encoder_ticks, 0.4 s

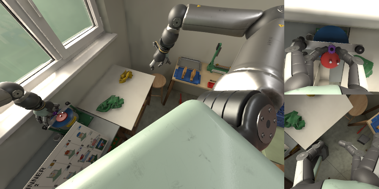R joints 129 73 -126 117 -76 0 -137, 500 -405 392, 25 0 -97, -1 -100 0, 37, tips 0 -28 145, 23 102 129, 0 26 146, -23 102 129. L joints 98 37 -124 83 -59 -7 -98, 643 327 232, 24 17 -96, 58 -81 0, 17, tips 0 18 144, 23 -77 145, 0 -16 145, -23 -78 145. Torso joints 842. Base. Camera 114 -39 836, 46 -30 -84, -54 -84 0
3517,2873,616,3375,1187,2053,484,37,0,-28,145,23,102,129,0,26,146,-23,102,129,3159,2471,640,2991,1377,1964,935,17,0,18,144,23,-77,145,0,-16,145,-23,-78,145,842,0,0,2048

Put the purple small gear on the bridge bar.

3516,2871,616,3373,1188,2054,484,37,0,-28,145,23,102,129,0,27,146,-23,102,130,3144,2465,638,2979,1389,1961,931,2,0,7,140,23,-77,146,0,0,139,-23,-78,145,842,0,0,2048
